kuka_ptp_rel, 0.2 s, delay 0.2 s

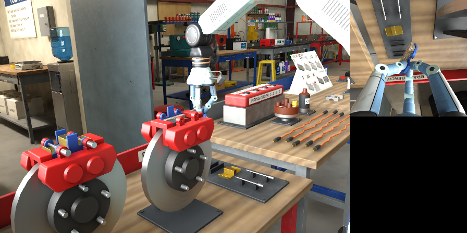R joints 1 33 77 1 61 -62, 571 -12 973, 0 1 -100, 49 87 1, 0, tips 0 -11 146, 6 4 144, -4 4 145. Torso joints 262. Base. Camera -156 696 1226, 75 -61 -26, -64 -77 -5

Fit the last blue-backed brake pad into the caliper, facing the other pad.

PTP_REL {A1 -1.85, A2 -5.41, A3 3.25, A4 -0.49, A5 1.72, A6 -14.38}
GRIP(13.3)
